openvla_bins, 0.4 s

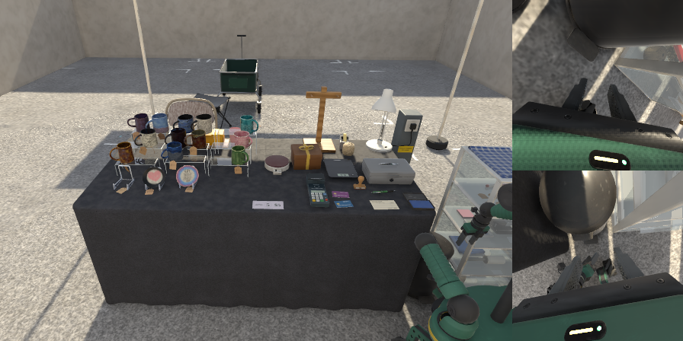R 1094 376 1721, 1 73 68, 99 -8 7, 60. L 1055 711 1858, 37 57 74, 82 -57 3, 40. Base. Camera 1743, 0 -86 -51

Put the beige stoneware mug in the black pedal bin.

done
